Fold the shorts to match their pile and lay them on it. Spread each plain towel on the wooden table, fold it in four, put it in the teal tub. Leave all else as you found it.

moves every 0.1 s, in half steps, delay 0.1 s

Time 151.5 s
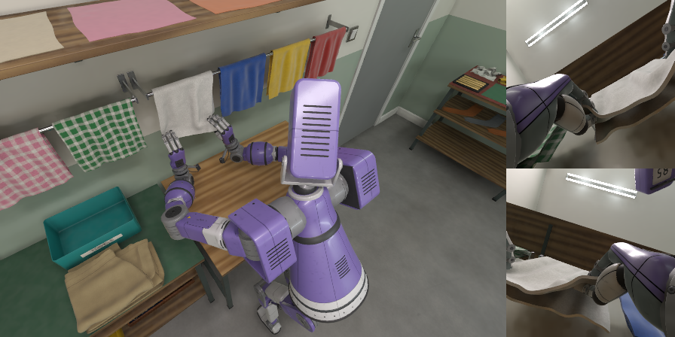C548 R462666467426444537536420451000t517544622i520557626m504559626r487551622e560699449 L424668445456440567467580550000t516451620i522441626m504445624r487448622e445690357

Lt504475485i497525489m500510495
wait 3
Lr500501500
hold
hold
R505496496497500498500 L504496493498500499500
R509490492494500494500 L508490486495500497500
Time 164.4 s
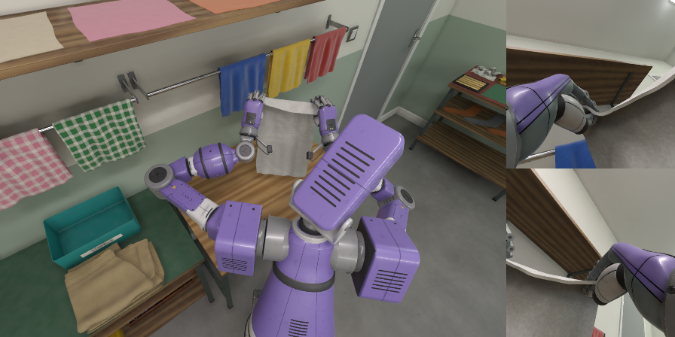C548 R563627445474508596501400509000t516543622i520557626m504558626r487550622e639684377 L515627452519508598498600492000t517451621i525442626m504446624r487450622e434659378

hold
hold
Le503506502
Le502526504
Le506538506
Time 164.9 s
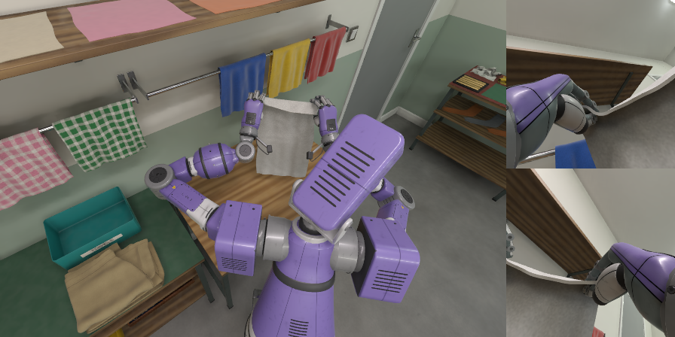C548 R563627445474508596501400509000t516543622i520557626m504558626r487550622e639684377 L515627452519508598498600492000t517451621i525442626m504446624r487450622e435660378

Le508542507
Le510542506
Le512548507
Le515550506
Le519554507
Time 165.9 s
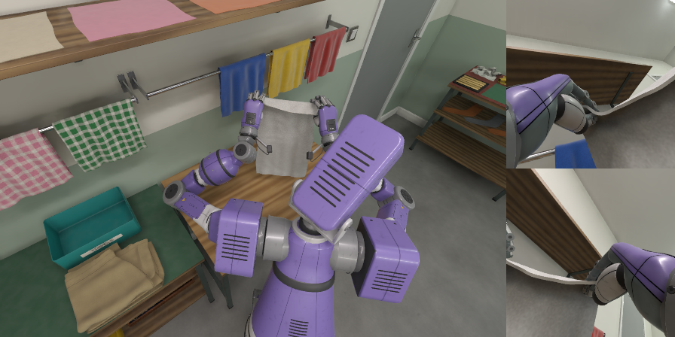C548 R563627445474508596501400509000t516543622i520557626m504558626r487550622e639685377 L515627452519508598498600492000t517451621i525442626m504446624r487450622e444687381

hold
Le512516503
hold
hold
hold
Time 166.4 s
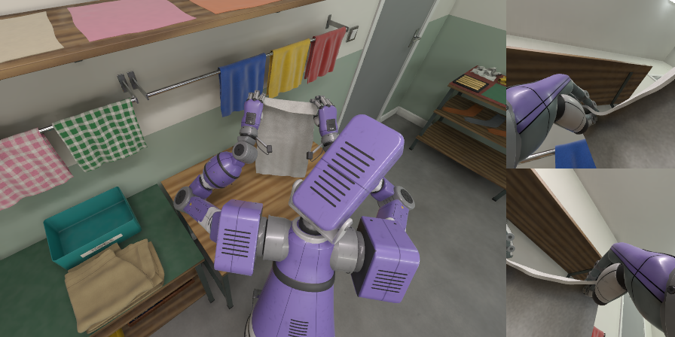C548 R563627445474508596501400509000t516543622i520557626m504558626r487550622e639685377 L515627452519508598498600492000t517451621i525442626m504446624r487450622e450696382

hold
hold
hold
R503502502497502501500 L505502507497502501500
R507504504492504502500 L510504515494506503500
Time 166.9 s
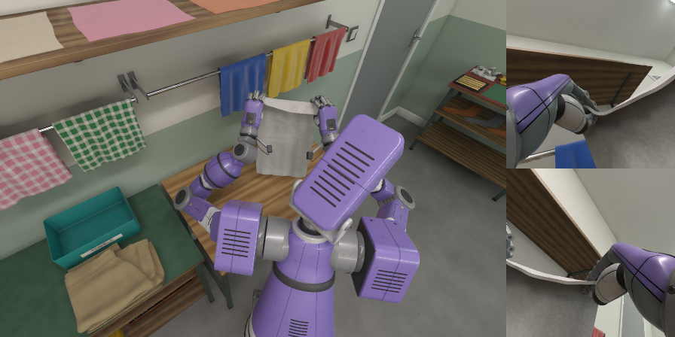C548 R563627445474508596501400509000t516543622i520557626m504558626r487550622e639684377 L515627452519508598498600492000t517451621i525442626m504446624r487450622e450695382

R513506505488506505500 L516506523489510507500
R517510507485506505500 L521508531486512508500
R518512508483508506500 L526510536485514510500
R522510510481510505500 L530510540482516511500
R521510512480510507500 L529510542481516512500
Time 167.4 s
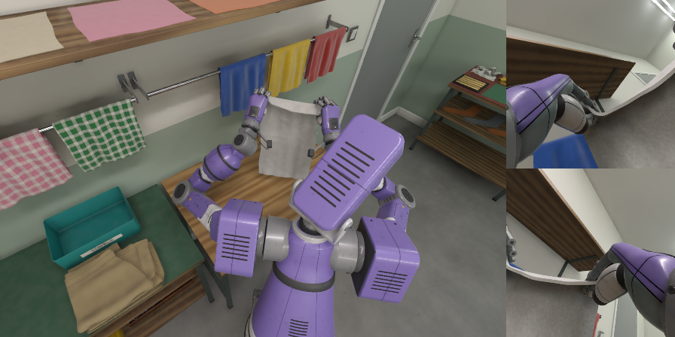C548 R567630447479520596507403522000t516543622i520557626m504558626r487550622e639683378 L521630460528521594489598481000t517451621i525442626m504446624r487450622e449690385

R521512512480510507500 L529512542482516511500
R519512511480510507500e499484506 L530512540482516511500
R519510511481510505500 L530510540482518511500
R518510513480510507500 L532510541480518511500
R517512514480510507500 L533512542480516511500
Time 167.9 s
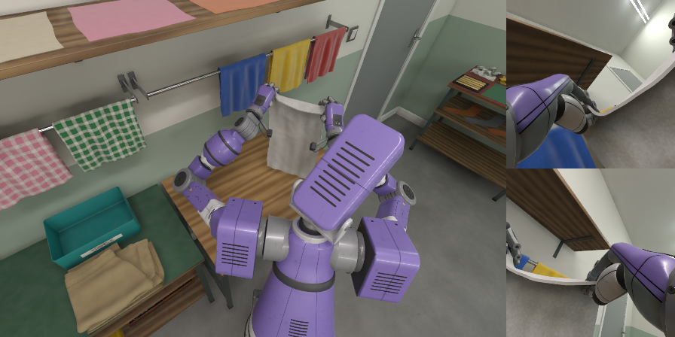C548 R573634450486537592515409538000t516543622i520556626m504558626r487550622e639680380 L530634471538540583475591467000t517451621i525442626m504446624r487450622e450679391

R518512513480510507500 L534512541482516511500
R518512513480510507500 L533512540482516511500
R515510513480510507500 L534510541481516512500e520446521
R515510513480510507500 L536510542481516512500e526446522
R519512515480510507500 L540510542482516511500e540450528
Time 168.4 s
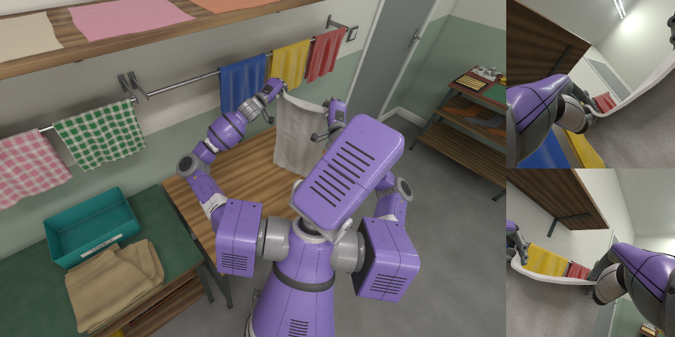C548 R578638453491553585526419553000t516542622i520556626m504558626r487550622e636677382 L539638482544558568460581457000t517451621i525442626m504446624r487450622e455666398

R519512518481510505500 L543512546481516510500e550458529
R520508521480510507500 L548508549481516510500e568462535
R520510521480510507500 L550508550481516512500
R517510519480510507500 L545510547481516512500
R512512516481510505500e491482508 L536512537482516511500
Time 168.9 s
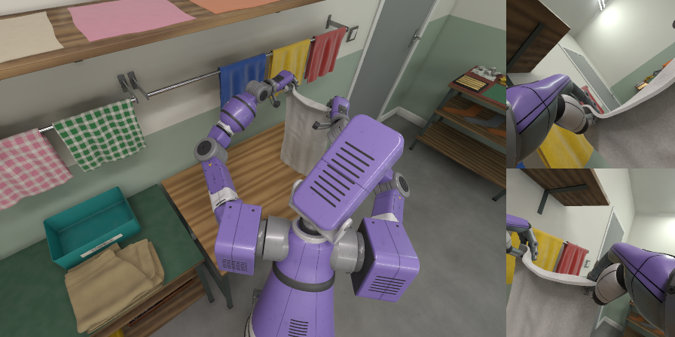C548 R583642458495567574536432564000t516542622i520556626m504558625r487550622e633674385 L552641494547574549446568450000t517451621i525442626m504446624r487450622e471655406

R507518508484508504500 L520518521486512508500
R498522499488506505500 L504522505492510507500
R479534485 L481534489495506504500
R464542474 L466544475
R459546471 L459548471
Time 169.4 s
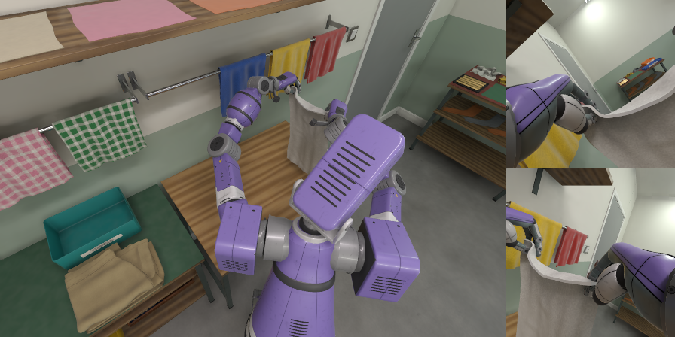C548 R582649457496575566542441569000t516542622i520556625m504558625r487550622e630673387 L553648495546581537437559450000t517451621i525442626m504446624r487450622e483653409

R462544473 L463546472
R467544474497500501500 L467546474499500502500
R468544475e486520501 L468546475
R467546476e487520499 L467546476e453522477
R466546475e484524500 L466546475
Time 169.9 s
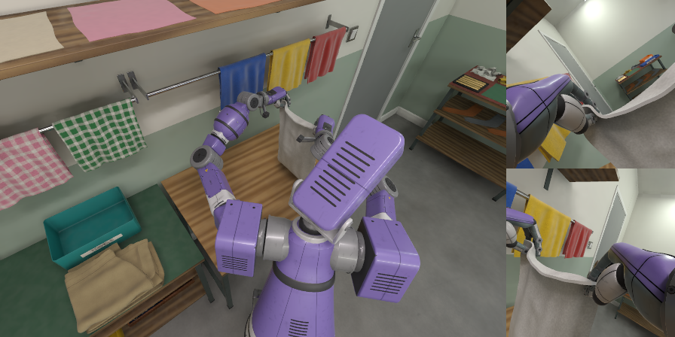C548 R572661450496575566542441569000t516542622i520556625m504558625r487550622e626680387 L543661488545581537437559450000t517451621i525442626m504446624r487450622e467663404

R466546475e482526499 L467546476497500501500
R469546477497500501500e482526499 L469544477
R470546476e480526498 L468544475
R468548475e480526498 L468548475
R467546476e479524497 L467546476
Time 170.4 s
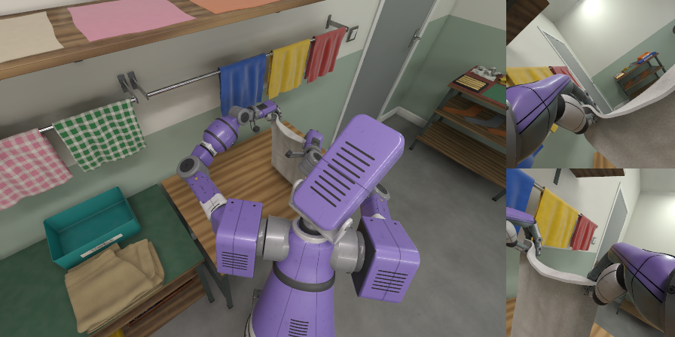C548 R563674443495576565542442570000t516542622i520556625m504558625r487550622e621687386 L534674481545581537437558449000t517451621i525442626m504446624r487450622e455669397

R467546476499500502500e477524496 L467548476499502502500
R467546476 L467546476
R468548475 L467548476
R467548476498500499500 L469548477497500501500
R467546476 L469546477
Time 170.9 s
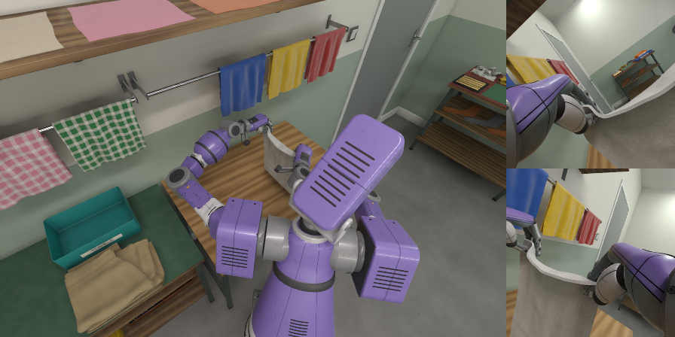C548 R554687437495576565542443570000t516542622i520556625m504558625r487550622e615695385 L525687475545582536436557449000t517451621i525442626m504446624r487450622e446675388

R467546476497500501500e478520494 L470546476
R469546477e478520494 L470546476
R471542478 L471542478499500502500
R475538479 L472538481
R480528484 L480530484
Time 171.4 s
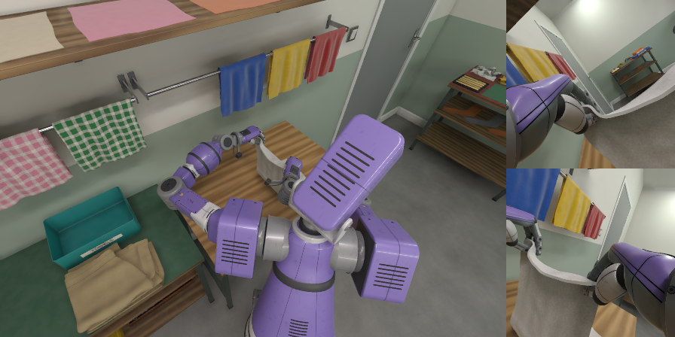C548 R545699431495577564542444571000t516542622i520556625m504558625r487550622e609701383 L517699469544582536436557448000t517451621i525442626m504446624r487450622e439679380

R485520489 L487522490
R492512493 L493510496
hold
hold
hold
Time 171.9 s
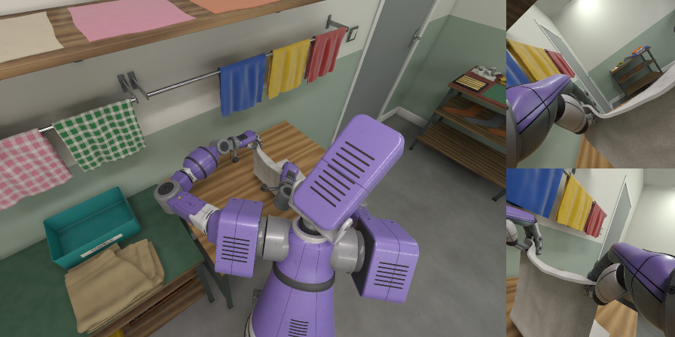C548 R543703428495577564542444571000t516542622i520556625m504558625r487550622e606704382 L514703467544583536436556448000t517451621i525442626m504446624r487450622e437680377

hold
hold
B496503500
B488509500
B478518500
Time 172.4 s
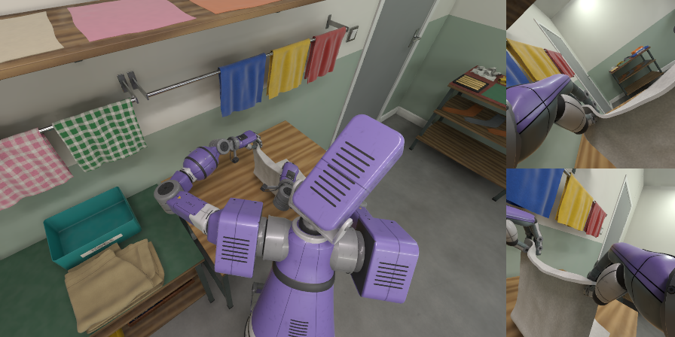C548 R542703428495577564543444571000t516542622i520556625m504558625r487550622e606704381 L514703466544583535435556448000t517451621i525442626m504446624r487450622e437680376

L494498494 B470525500
B466529500
B466528500
B470524499
B479518499
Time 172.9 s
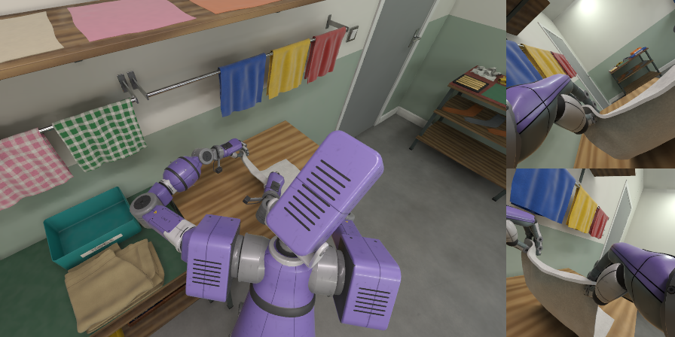C548 R525703413495577564542444571000t516542622i520556625m504558625r487550622e591704368 L497703451544583535436556448000t517451621i525442626m504446624r487450622e421680363

B489510500
R503502506
hold
hold
hold
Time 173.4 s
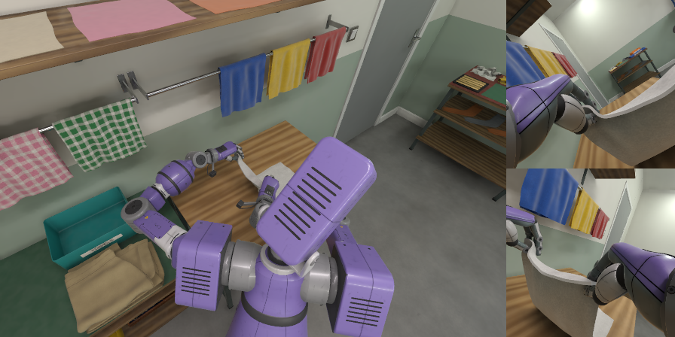C548 R522703410495577564543444571000t516542622i520556625m504558625r487550622e585704363 L493703448544583535435556448000t517451621i525442626m504446624r487450622e415680357

hold
hold
hold
hold
hold
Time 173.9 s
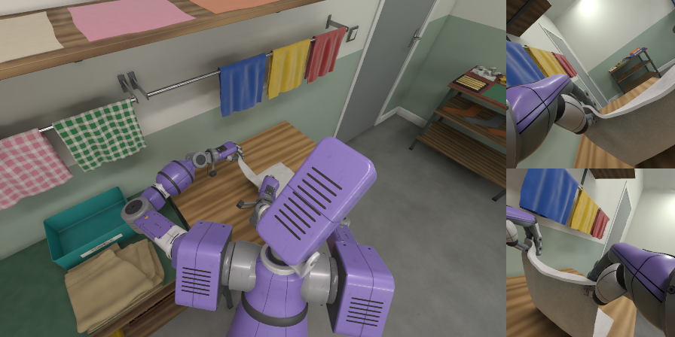C548 R521703409495577564542444571000t516542622i520556625m504558625r487550622e585704363 L493703448544583535436556448000t517451621i525442626m504446624r487450622e416680358

R497506498 L497506498
R493514496 L493514496
R488524493 L488524493
R483530490e483528481 L483530490
R480536491499500502500e479540472 L480534491499500502500
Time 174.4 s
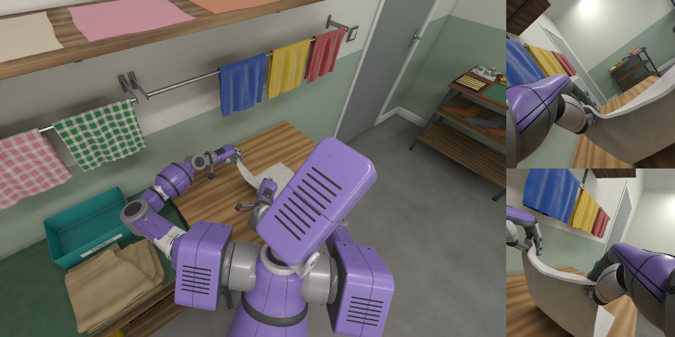C548 R519707408495577564542444571000t516542622i520556625m504558625r487550622e584705362 L491707446544583535436556448000t517451621i525442626m504446624r487450622e415681356

R480538491e478542466 L480536491
R478540490e477544464 L478540490
R479540488e478540462 L477540489
R479538488e478538462 L477540489
R479540488499500502500e477536459 L479540488499500502500
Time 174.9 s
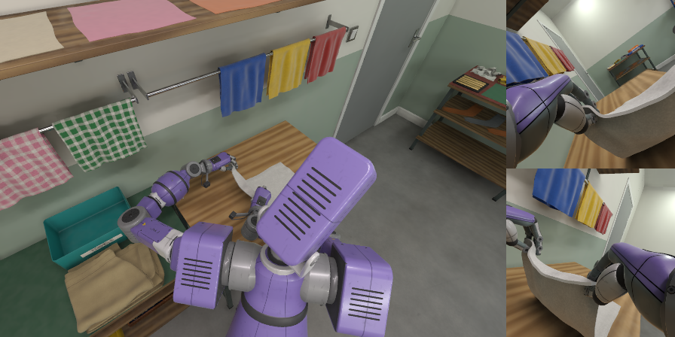C548 R514717405495577563543445571000t515542622i520556625m504558625r487550622e578717353 L485717443543583535435556448000t517451621i525442626m504446624r487450622e413684352

R479540488e479532460 L479540488
R479540488e481524468 L478538490
R479540488e484516479 L479542488
R479538488e486510485 L480540486497502501500
R480540486499500502500e487510483 L480540486
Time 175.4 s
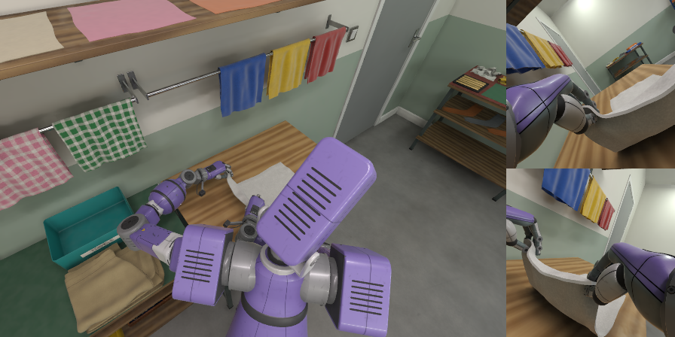C548 R508728402494577563543445571000t515542622i520556625m504558625r487550622e573724344 L479728440543584534435555448000t517451621i525442626m504446624r487450622e412689347

R480540486e487510483 L480538486499500502500
R481540485496500502500e487510483 L481542485
R481538485e487508486 L482540487498500503500
R482540487497500501500 L482538487
R482540487497500501500 L482538487498500503500
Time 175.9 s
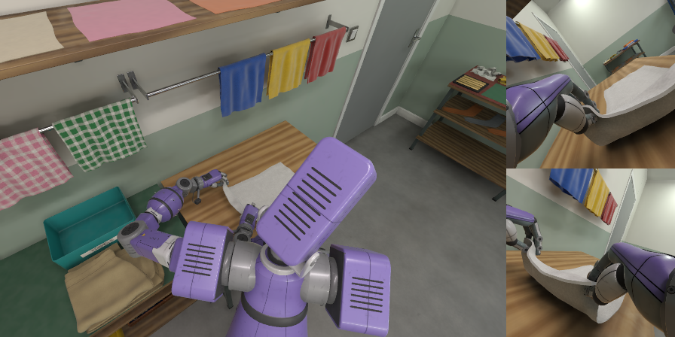C548 R502739398493578562544447572000t515542622i520556625m504558625r487550622e569727339 L474739436541585533433553447000t517451621i525442626m504446624r487450622e413693343

R481538485496500502500 L480540486
R482538487 L483540486497500501500
R482536487497500501500 L483538486496500502500
R484532488497500501500 L485532489
R489524491 L488524493
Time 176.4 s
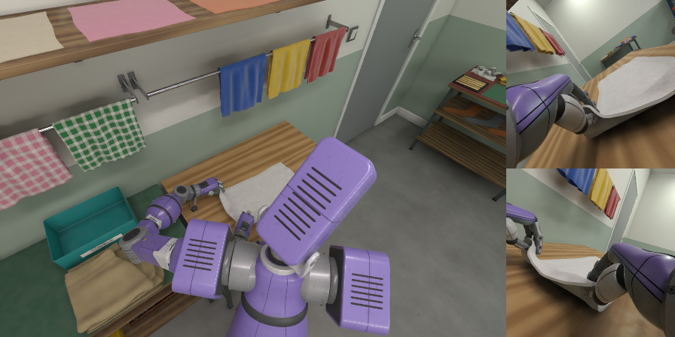C548 R497749395493580560545449574000t515542622i520556625m504558625r487550622e564729335 L469750432539586531432550446000t517451621i525442626m504446624r487450622e414697340

R492518493499498502500e496500500 L492518493499500502500
L496510495
R500502500
hold
hold
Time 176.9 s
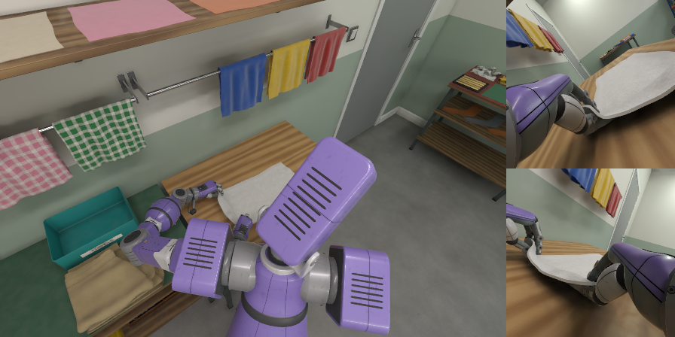C548 R496753394492580559545450574000t515542622i520556625m504558625r487550622e563729334 L468753431539587531432550446000t517451621i525442626m504446624r487450622e414699339

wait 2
R501500491 L501500494
R503502483 L502502485
R502502480 L502502480
R502500480e500510479 L503502479
R504502481e499512474 L502502480
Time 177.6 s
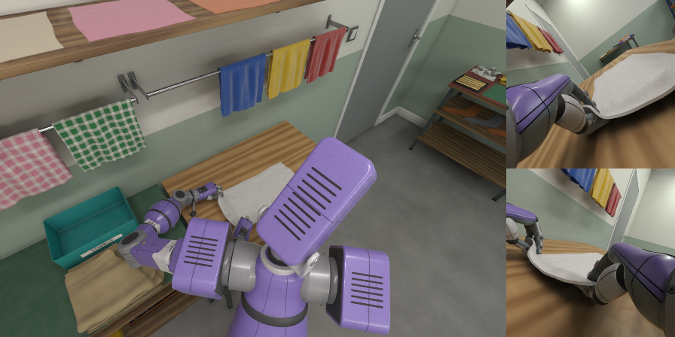C548 R496753390491580559545450574000t515542622i520556625m504558625r487550622e564730332 L468753428539587531432550446000t517451621i525442626m504446624r487450622e413698337

R503502483e500510477 L503502483
R502500489 L502502489
hold
hold
hold
L500500500
